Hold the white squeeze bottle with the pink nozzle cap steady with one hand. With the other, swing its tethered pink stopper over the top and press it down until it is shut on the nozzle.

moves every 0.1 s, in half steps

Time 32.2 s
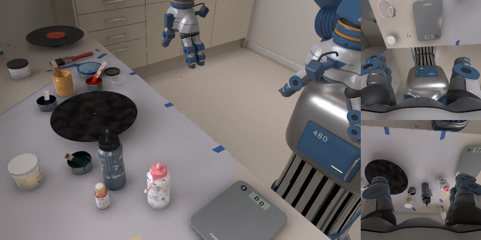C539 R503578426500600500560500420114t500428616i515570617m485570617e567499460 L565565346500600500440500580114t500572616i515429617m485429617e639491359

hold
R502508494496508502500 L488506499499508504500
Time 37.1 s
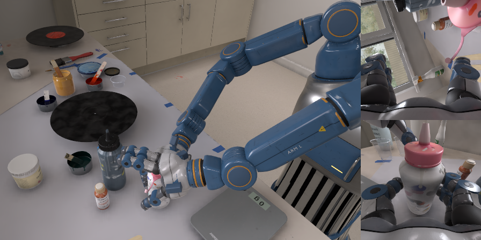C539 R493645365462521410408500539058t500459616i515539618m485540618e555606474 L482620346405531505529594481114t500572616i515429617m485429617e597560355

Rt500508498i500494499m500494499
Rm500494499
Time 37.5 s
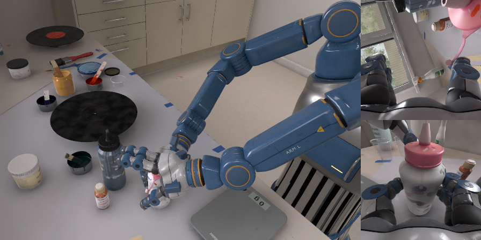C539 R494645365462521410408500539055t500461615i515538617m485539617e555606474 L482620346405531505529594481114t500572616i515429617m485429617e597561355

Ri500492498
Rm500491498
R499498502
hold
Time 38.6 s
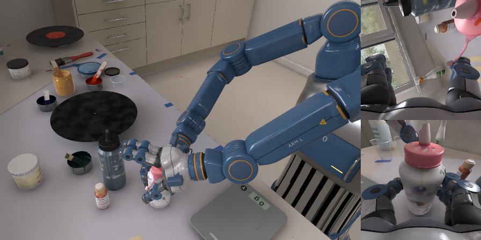C539 R493645365462521410408500539054t500461615i515537617m485538617e555605474 L483617349405531505529594481114t500572616i515429617m485429617e597556356

L503464509498500499500
L503460509e502458511
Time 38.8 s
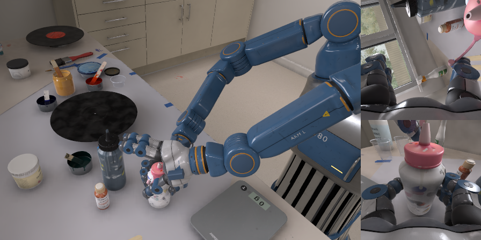C539 R493645365462521410408500539054t500461615i515538617m485538617e555605474 L483613350405531505530594481114t500572616i515429617m485429617e597552356

L507458512
L508460520
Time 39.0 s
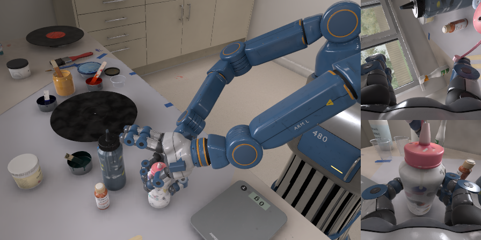C539 R493645365462521410408500539054t500461615i515538617m485538617e554606474 L484608351405531505530594481114t500572616i515429617m485429617e598547357

L509464523
L512470529
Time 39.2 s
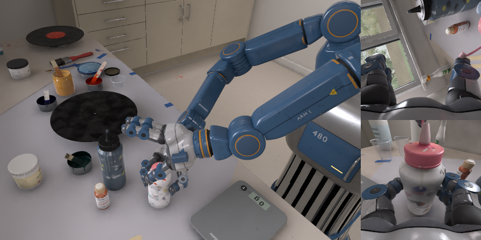C539 R493645365462521410408500539054t500461615i515538617m485538617e554606474 L485605354405531505530594481114t500572616i515429617m485429617e598542359

L513478535
L513486538
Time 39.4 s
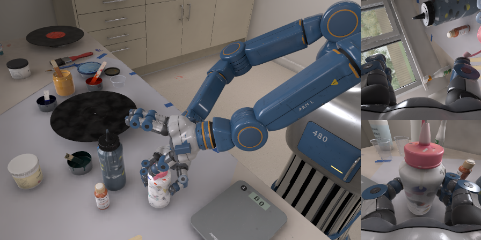C539 R493645365462521410408500539054t500461615i515538617m485538617e554606474 L486603358405531505530594481114t500572616i515429617m485429617e598538361

L513492535
L512496532
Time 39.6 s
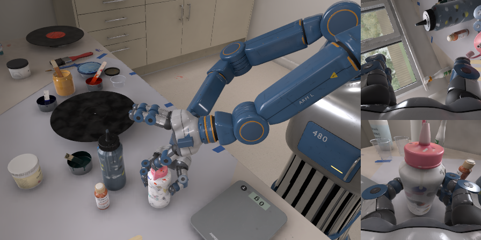C539 R493645365462521410408500539054t500461615i515538617m485538617e554606474 L488602362405531505530594481114t500572616i515429617m485429617e598536364

L511498527
L509500523
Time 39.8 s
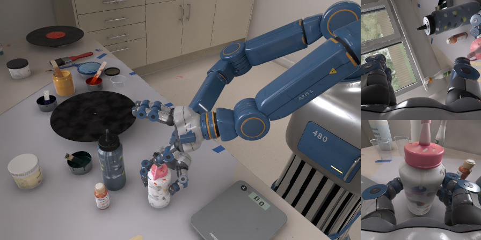C539 R493645365462521410408500539054t500461615i515538617m485538617e554606474 L489602365405531505530594481114t500572616i515429617m485429617e598534366

L508502517
L506504513
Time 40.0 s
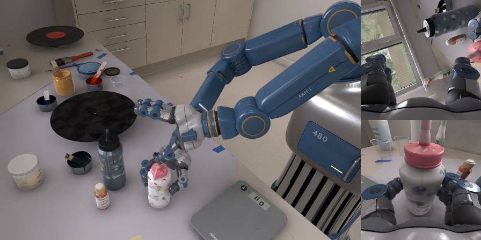C539 R493645365462521410408500539054t500461615i515538617m485538617e554606474 L490603366405531505530594481114t500572616i515429617m485429617e598534368

L502506508
L502506504
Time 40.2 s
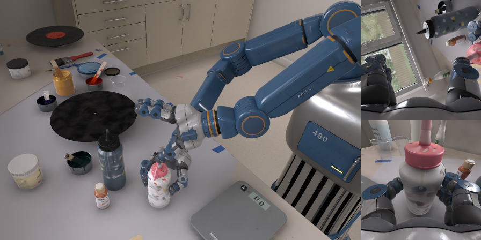C539 R493645365462521410408500539054t500461615i515538617m485538617e554606474 L490603367405531505530594481114t500571616i515429617m485429617e598534368

L502506501
hold
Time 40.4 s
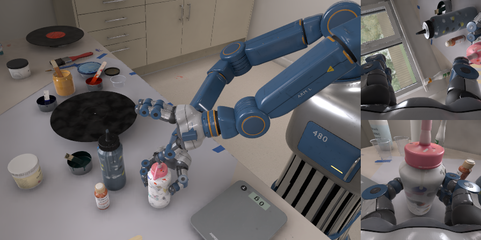C539 R493645365462521410408500539054t500461615i515538617m485538617e554606474 L490603367405531505530594481114t500570617i515429617m485429617e598534368

Lt500502499
hold
Lt500503498
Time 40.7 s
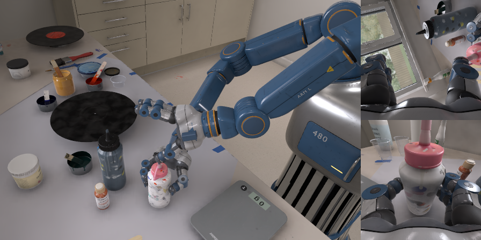C539 R493645365462521410408500539054t500461615i515538617m485538617e554606474 L490603367405531505530593481114t500570617i515429617m485429617e598534368

Rt500504499i500496499m500495499 L502500501
Rt500499500i500499500m500499500 L503492499t500504498
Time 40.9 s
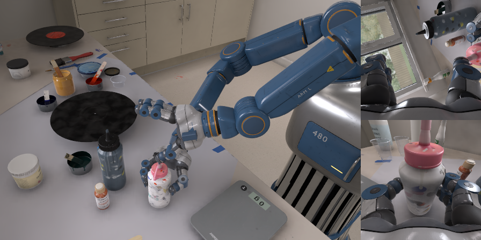C539 R493645365462521410408500539055t500460615i515538617m485538617e554606474 L490603367405531505530593481114t500571616i515429617m485429617e598534368

Ri500501500m500501500 L504482498
Rt500499500i500502500m500502500 L507472497t500501499
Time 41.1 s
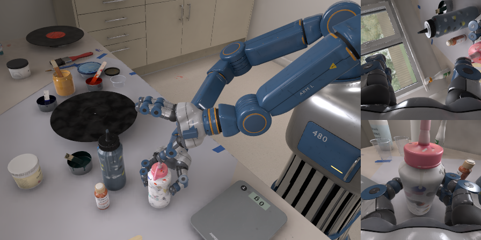C539 R493645365462521410408500539057t500459616i515539617m484539617e554606474 L490601367405531505530594481114t500574615i515429617m485429617e599532368

Rt500499500i500503500m500503500 L511470498t500499501
Rt500498500i500503500m500503500 L513470494
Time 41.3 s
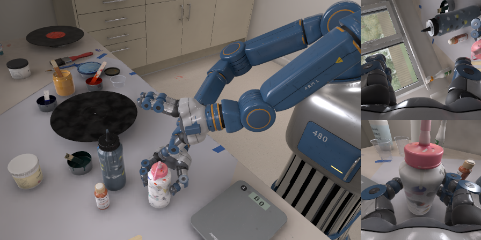C539 R493645365462521410408500539059t500458616i515540617m484541617e554606474 L491598366405531505530594481114t500573615i515429617m485429617e600529368

R501498503t500491500i500509500m500508500 L516474494
R502498504t500486500i500513500m500513500 L519476493
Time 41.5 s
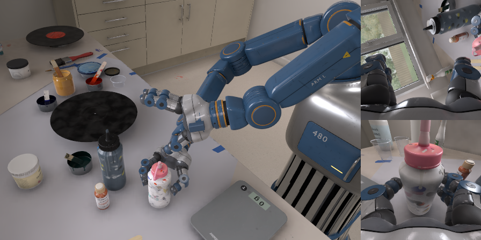C539 R493645366462521410408500539067t500454616i515544617m484544617e554605474 L493595366405531505530594481114t500572615i515429617m485429617e602526367

R506496513t500483500i500517500m500517500 L522478493
R513494528t500483500i500518500m500518500 L523480494
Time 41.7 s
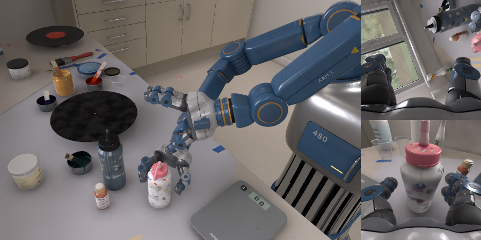C539 R494644367462521410408500539087t500444616i515554618m484554618e555605476 L496593365405531505530594481114t500572615i515429617m485429617e603523366

R521490545t500482500i500520500m500519500 L524480492
R527484561 L526482491
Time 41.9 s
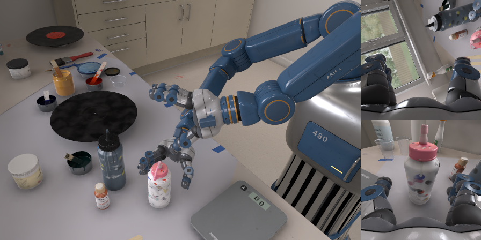C539 R497643373462521410408500539111t500433617i515567618m484566618e557605481 L498591364405531505530594481114t500572615i515429617m485429617e605520366

R530482570 L526484491
R532484572t500497499 L526484491
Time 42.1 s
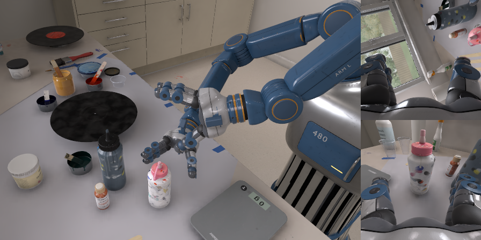C539 R499641379462521410408500539114t500429616i515571618m484570618e559604489 L501589363405531505530594481114t500572615i515429617m485429617e607518365

R528486562 L523486491
R521488548 L519492493
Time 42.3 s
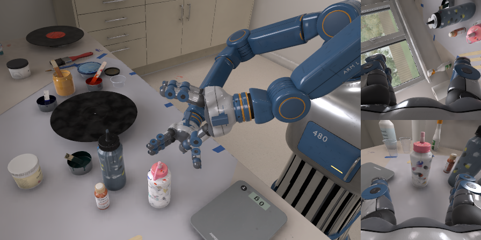C539 R503640388462521410408500539114t500428616i515571618m484570618e563602496 L504588362405531505530594481114t500572616i515429617m485429617e609516364

R513492528 L511496495
R505496511 L504498498
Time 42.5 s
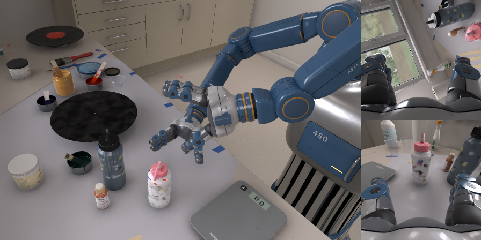C539 R504639390462521410408500539114t500428616i515571618m484570618e564601500 L504587362405531505530594481114t500572616i515429617m485429617e609515363

hold
R500500500
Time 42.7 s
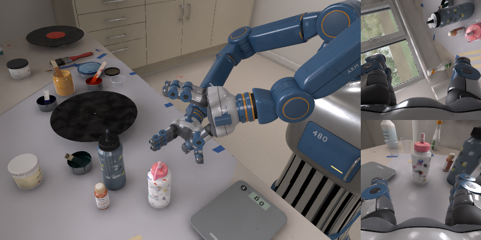C539 R504639390462521410408500539114t500428616i515571618m484570618e564601500 L504587362405531505530594481114t500572616i515429617m485429617e610515363

hold
hold
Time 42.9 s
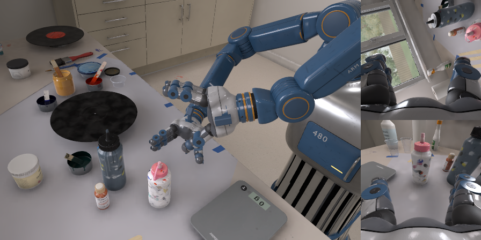C539 R504639390462521410408500539114t500428616i515571618m484570618e564601500 L504587362405531505530594481114t500572616i515429617m485429617e610515363

hold
hold
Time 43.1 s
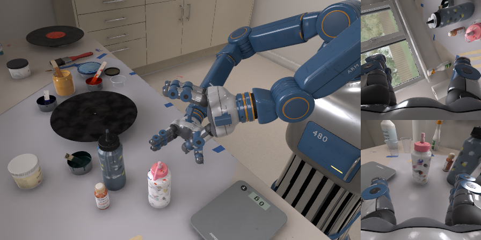C539 R504639390462521410408500539114t500428616i515571618m484570618e564601500 L504587362405531505530594481114t500572616i515429617m485429617e610515363

hold
hold
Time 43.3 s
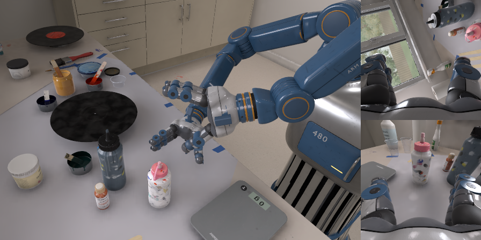C539 R504639390462521410408500539114t500428616i515571618m484570618e564601500 L504587362405531505530594481114t500572616i515429617m485429617e610515363

done
